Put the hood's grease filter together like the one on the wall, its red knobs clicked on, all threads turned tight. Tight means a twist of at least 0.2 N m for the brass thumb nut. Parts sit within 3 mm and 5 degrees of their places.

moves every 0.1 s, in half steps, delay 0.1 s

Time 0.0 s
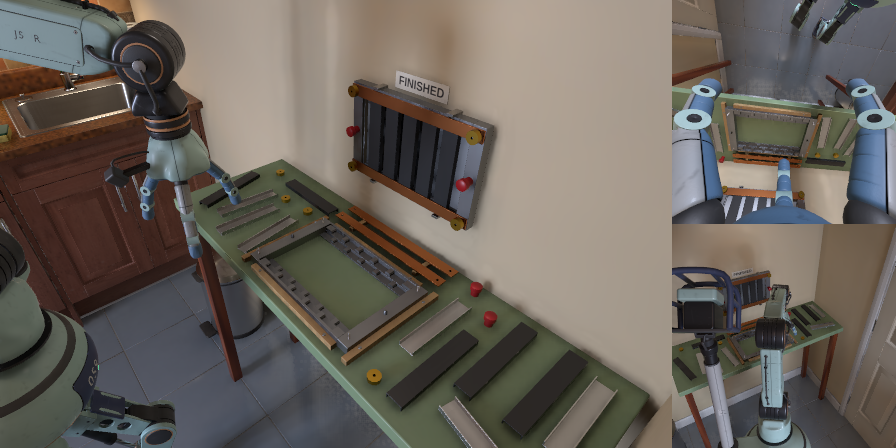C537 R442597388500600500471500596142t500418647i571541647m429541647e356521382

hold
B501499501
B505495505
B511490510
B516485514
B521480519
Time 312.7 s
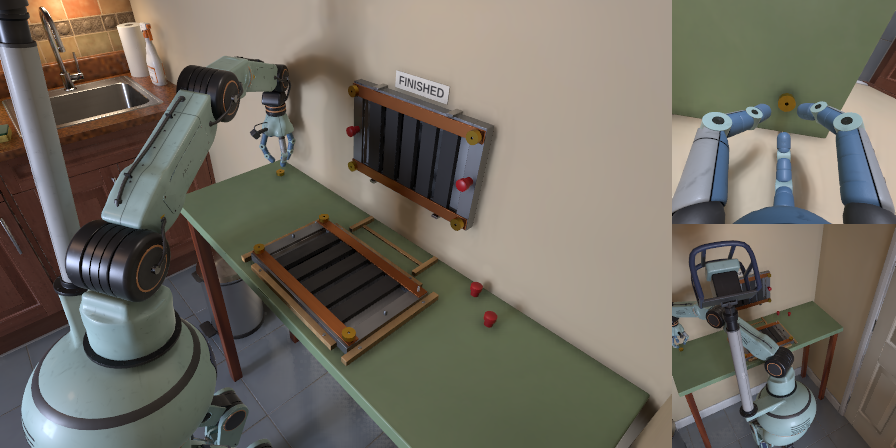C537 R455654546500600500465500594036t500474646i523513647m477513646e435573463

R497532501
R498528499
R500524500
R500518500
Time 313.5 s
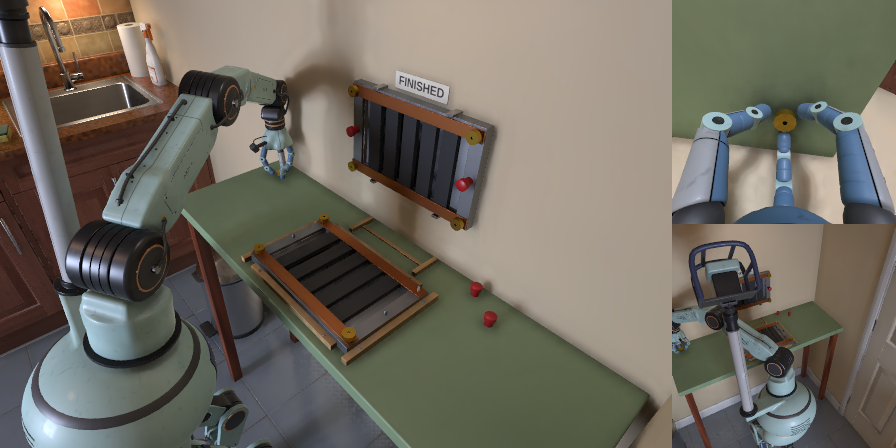C537 R454664545501600500467500594036t500474646i523513647m477513646e434576465

Rt500505500i495498500m504498500
hold
Ri495497500m504498500
Rt500505500i495497500m504498500
Rt500505500i495497500m504498500
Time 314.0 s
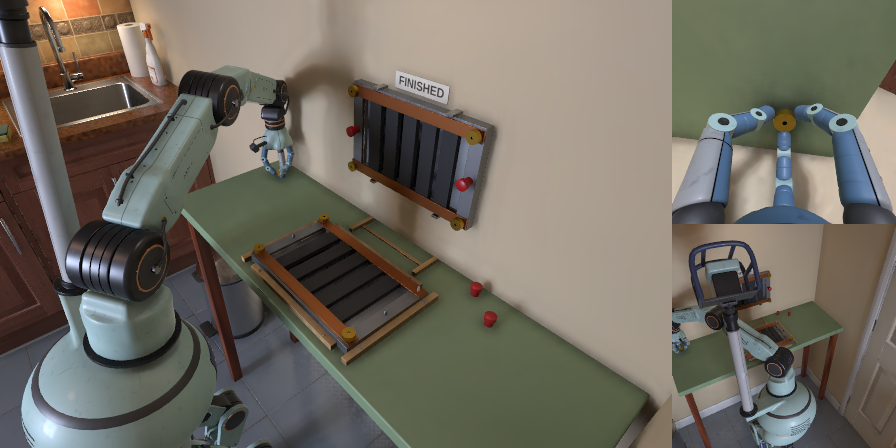C537 R454664545501600500467500594027t500479646i518511647m481511646e434576464

Ri495497500m504498500
Rt500501500i498498499m501499500
Rt500505498i493495496m507496497
Rt500509496i488493493m512493494
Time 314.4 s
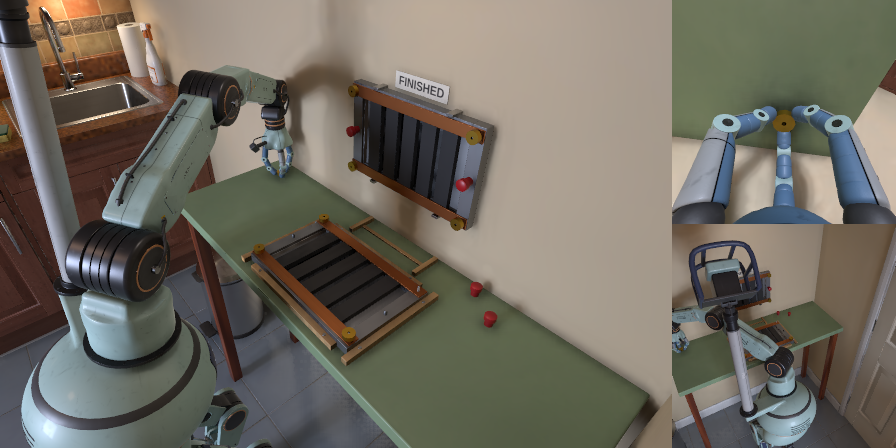C537 R454663545501600500467500594023t500481647i516510648m482510647e434576464

Rt500511494i486492492m514492492
R500488500
R500466500
R506446490502498501500
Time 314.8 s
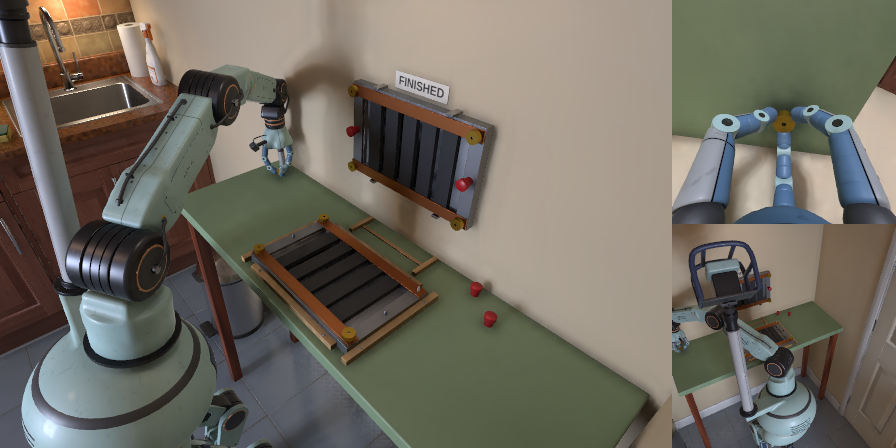C537 R454660545501600500467500594020t500483646i515509646m483510646e434575464

R518434471499494502500
R534446446499488502500
R549474427500482500500
R558494413500478500500
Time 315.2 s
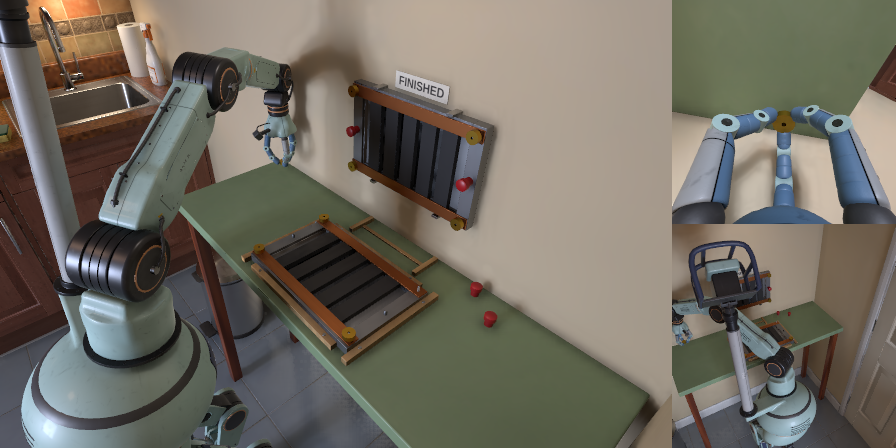C537 R460650537500600500461500592020t500483646i515509646m483510646e436565458

R559500407500478500500
R559500407498478499500
R558498409498478499500
R560498410498480499500
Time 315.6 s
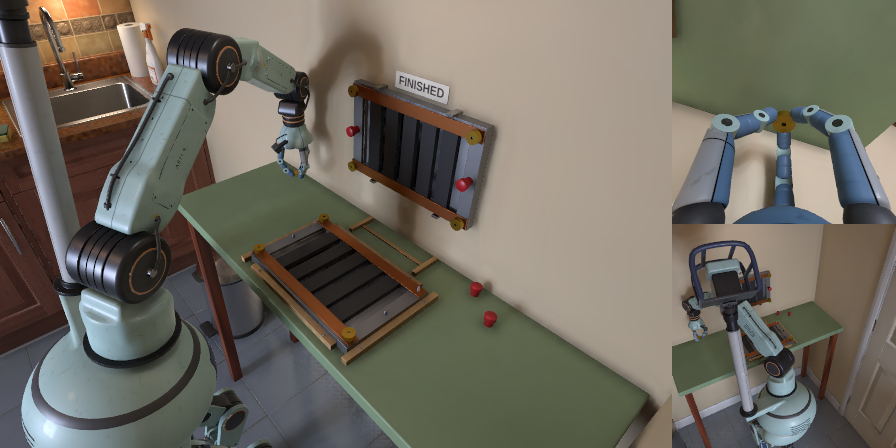C537 R473650517500600501446500584020t500483646i515509646m483510646e441552445

R559498412498480499500
R557500411497478501500
R557500411499478502500
R559500412500480500500
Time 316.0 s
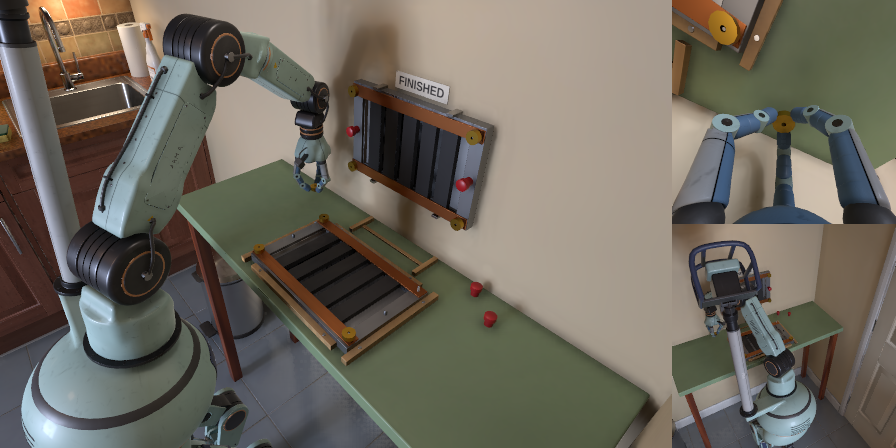C537 R485650497500600500433500574020t500483646i515509646m483510646e445545434

R561500408498478499500
R558500409498478499500
R558498409498478499500
R559498412498478499500
